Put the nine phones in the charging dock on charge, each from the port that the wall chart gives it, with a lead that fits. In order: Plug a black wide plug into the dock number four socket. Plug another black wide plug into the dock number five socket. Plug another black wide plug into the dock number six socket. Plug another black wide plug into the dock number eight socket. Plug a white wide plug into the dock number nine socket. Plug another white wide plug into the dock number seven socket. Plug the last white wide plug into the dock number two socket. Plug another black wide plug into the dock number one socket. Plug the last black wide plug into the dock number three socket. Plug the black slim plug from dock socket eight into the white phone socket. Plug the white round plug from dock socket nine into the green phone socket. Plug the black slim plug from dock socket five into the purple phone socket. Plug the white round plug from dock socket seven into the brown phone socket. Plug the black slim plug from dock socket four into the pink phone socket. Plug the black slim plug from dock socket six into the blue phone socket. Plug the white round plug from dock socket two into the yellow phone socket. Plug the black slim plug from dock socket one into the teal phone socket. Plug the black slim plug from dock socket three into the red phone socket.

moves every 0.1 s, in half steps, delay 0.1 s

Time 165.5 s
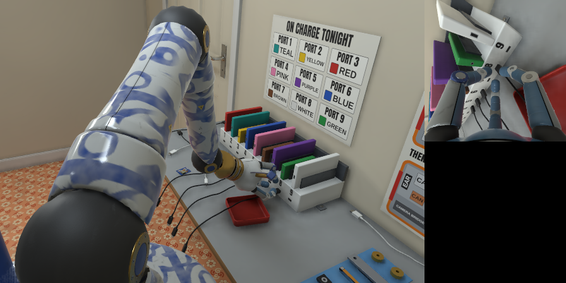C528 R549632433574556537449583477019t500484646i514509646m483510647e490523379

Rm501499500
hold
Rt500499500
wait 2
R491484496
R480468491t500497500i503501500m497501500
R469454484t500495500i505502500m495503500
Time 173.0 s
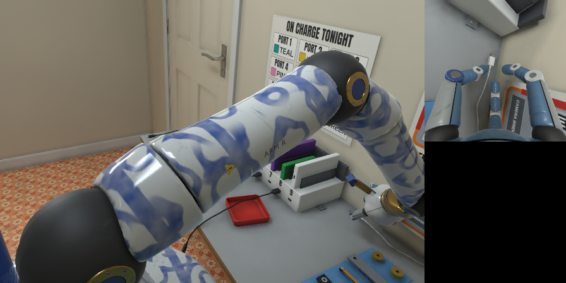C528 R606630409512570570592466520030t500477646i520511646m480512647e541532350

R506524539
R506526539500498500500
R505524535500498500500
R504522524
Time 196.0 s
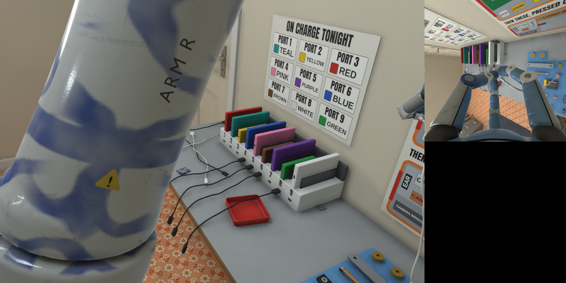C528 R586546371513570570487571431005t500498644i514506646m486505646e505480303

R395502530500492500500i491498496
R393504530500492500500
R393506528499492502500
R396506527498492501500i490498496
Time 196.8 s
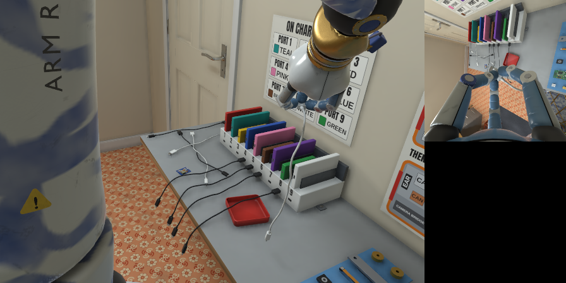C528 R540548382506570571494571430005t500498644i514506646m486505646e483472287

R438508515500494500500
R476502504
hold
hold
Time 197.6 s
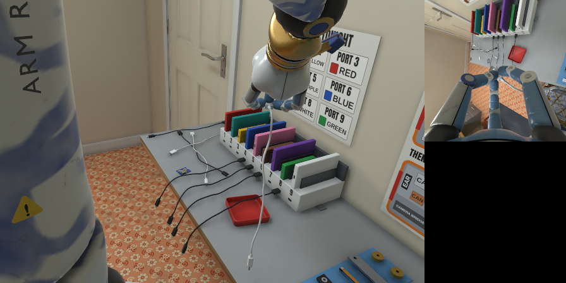C528 R529549385503571571497571430005t500498644i514506646m486505646e479472283

hold
hold
Re508500494
hold
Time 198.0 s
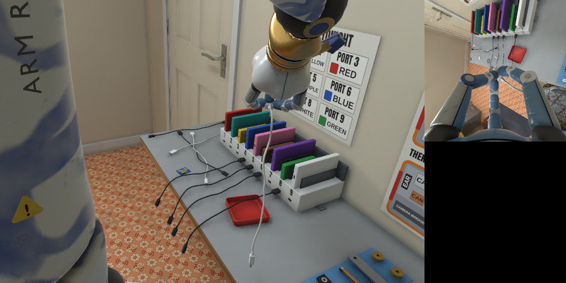C528 R529549384503571571496571430005t500498644i514506646m486505646e479472283

Re513502491
Ri490498495
Re513502489
Re516500488
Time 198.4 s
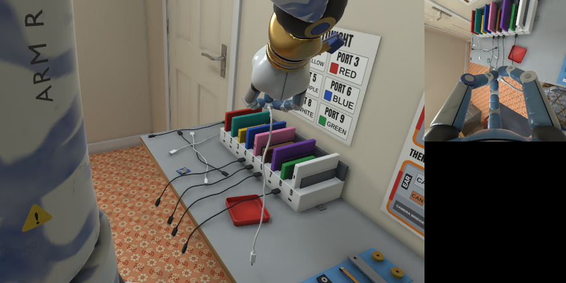C528 R529550384503571571496571429005t500498644i514506646m486505646e481472282

Rm509500497e518502486
Re518502486
Ri490498496m510500496e521504485
Re523504481
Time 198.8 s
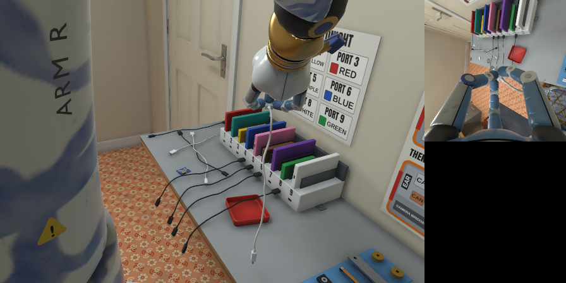C528 R529549385503570571497571430005t500498644i513506645m486506646e485473279

Re528504480
Rm510499496e530506479
R484502504e526506480
R445508514498498499500e505502487
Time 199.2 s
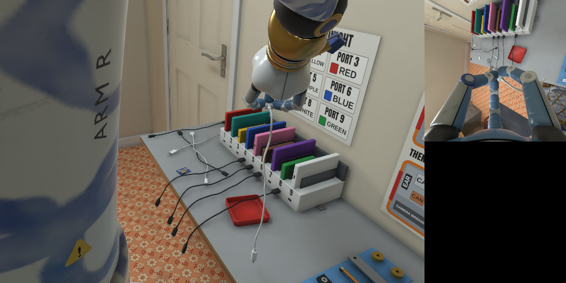C528 R529550385503570571496571430005t500498644i514507646m486506646e491474275

R410514522500496500500e486498496
R396522525500496500500e478496507
R404530520500500500500t500499500
R421544517500506500500
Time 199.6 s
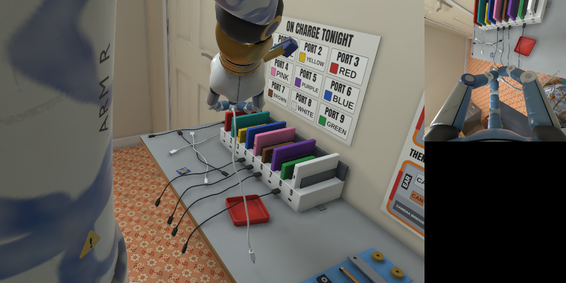C528 R511553389502571571498571429005t500498644i514507646m486506646e490474274

R439556513500510500500
R449564512500514500500t500501500i492497497m509497496
R462564513499518502500
R478562515499522502500
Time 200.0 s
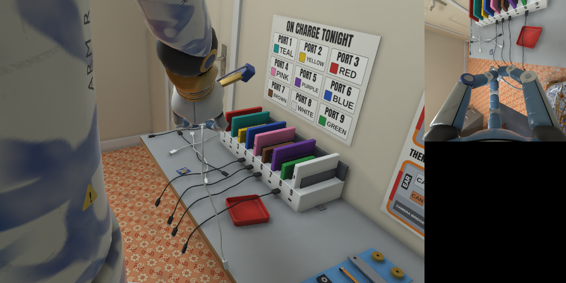C528 R498566392508571570492570429006t500498644i514506646m486505646e483472282

R497562518500526500500
R522566520501532498500t500501499i491497496
R538566522502536499500m509499496
R550562523502538501500
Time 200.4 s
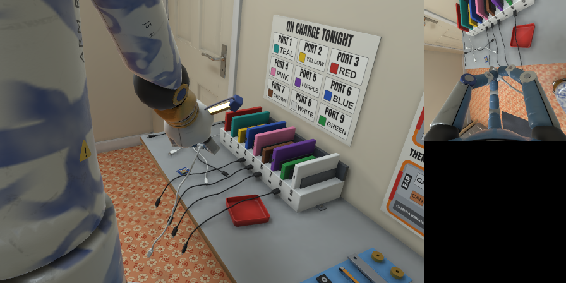C528 R500579395523571567477570433005t500498644i514506646m486505646e475474298

R559556526500538500500
R570548533500536500500e491536589
R581538540500536500500e507536583
R588530544500534500500i491498496e516538574
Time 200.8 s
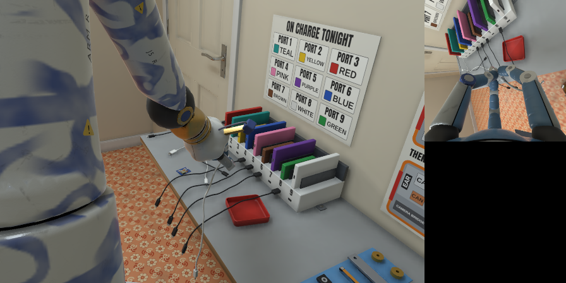C528 R514591402540571558460570441005t500498644i514506646m486505646e470480318

R587524546501530498500e506544572
R589522546500530500500
R589518548500528500500e467566578
R582512550502522499500e498556564
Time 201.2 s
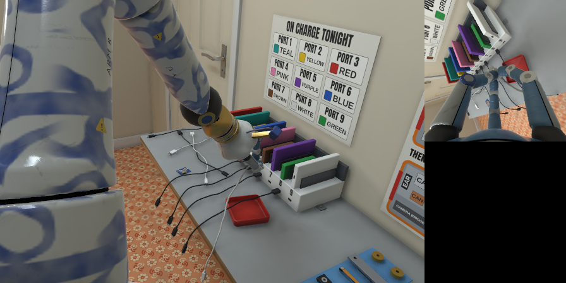C528 R533597411552572547447570452005t500498644i514506646m486505646e470490334

R577510547503518497500e550538544
R580510544501518498500m510500496e583528530
R579510545500518500500
R571514543502514501500
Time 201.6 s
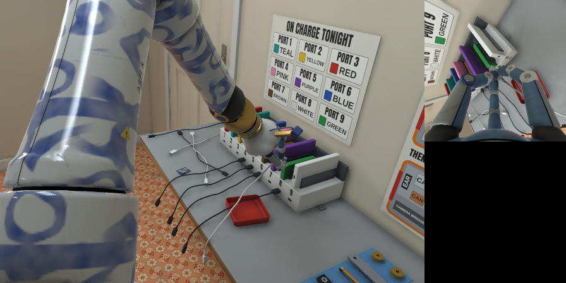C528 R549601420559571538441570460005t500498643i514506646m486505646e478500345

R561516535502510501500
R550514530502508501500
R545506526502508499500
R536506520502506499500
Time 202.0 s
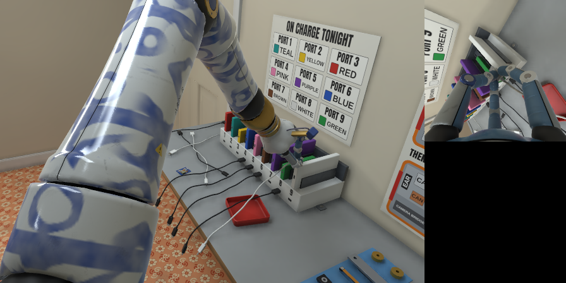C528 R561604427561572533437570466005t500498643i514506646m486505646e492508350

R525508515501504498500
R516506510
R507506506
R502508501502500501500
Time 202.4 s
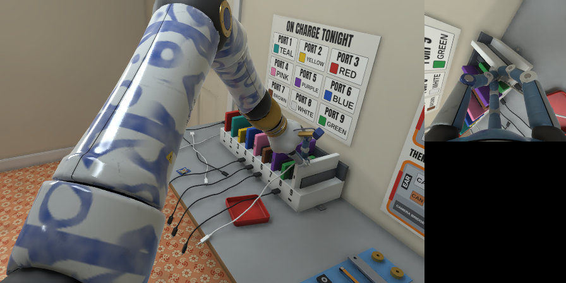C528 R566606430563571531437570467005t500498643i514506646m486505646e496513352

R500508500
R500506500i490498496
R500506500
hold
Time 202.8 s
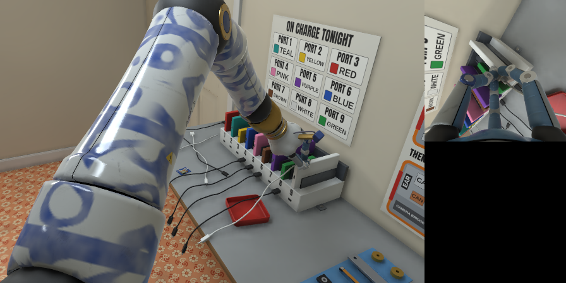C528 R566608430563571532436570468005t500498643i514506646m486505646e496514353

hold
hold
Rt501500500i492499496m508499497
Ri496499499m503500499
Ri501500500m500501500
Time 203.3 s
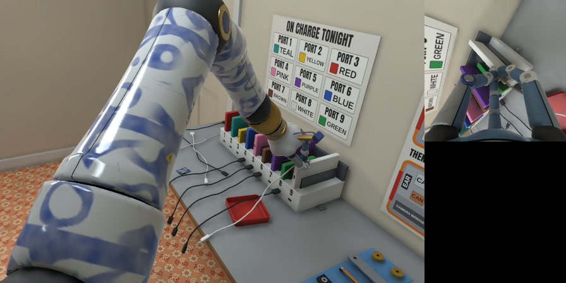C528 R566608430563571532436570468005t500498643i514506646m486505646e496514353

Rt500499500i501501500m499501500
Rt500498500i501501500m499501500
Rt500497500i502502500m498502500
Rt500494501i504503500m496503500
Rt500488502i504504500m496504500
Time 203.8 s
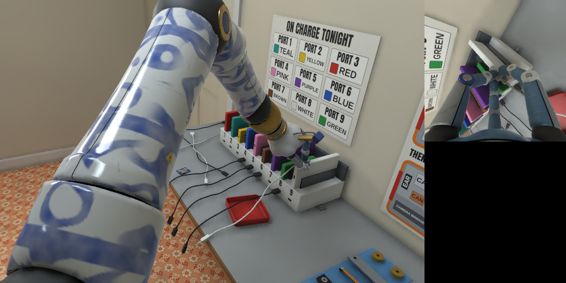C528 R566608430563571532436570468011t500495644i516507646m484507646e496514353

Rt500489502i502503500m498503500
Rt500492502i499501501m501501501
Rt500496501i498500501m502500500
Rm502500500
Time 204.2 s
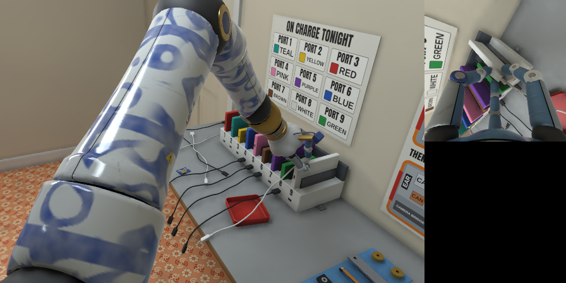C528 R566608430563571532436570468023t500483646i518510646m481510647e496514353

R498498499t500501500i498500500m502500500
Rt500504500i495498500m505498500
R498500499t500504500i495497500
Rt500504500i495497500m505497500
Rt500504500i499500499m501500499
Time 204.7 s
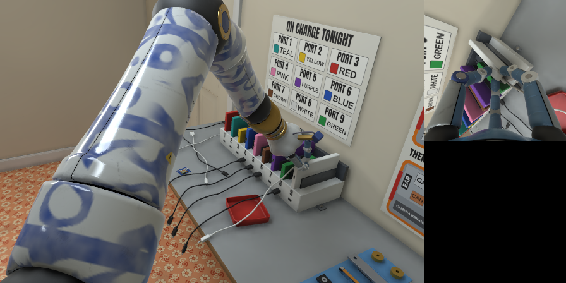C528 R566608430563571532436570468017t500485646i515509647m485509647e496514353

Rt500504500
Rt500504500m500501499
Rt500504500
Rt500505500
